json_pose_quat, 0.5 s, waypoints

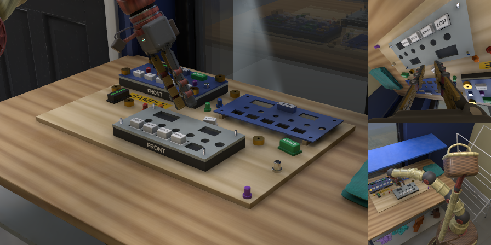R 641 397 93, 25 -36 -90, 15 93 -33, 27. Base. Camera -6 -603 589, 49 76 -42, 83 -55 -3
{"arm": {"position": [0.641, 0.397, 0.093], "rotation": [0.137, 0.054, 0.973, -0.179], "gripper": 0.027}, "base": [0.000, 0.000, 0.000]}

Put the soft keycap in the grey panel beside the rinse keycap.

{"arm": {"position": [0.683, 0.401, 0.073], "rotation": [0.220, 0.414, 0.877, -0.107]}}
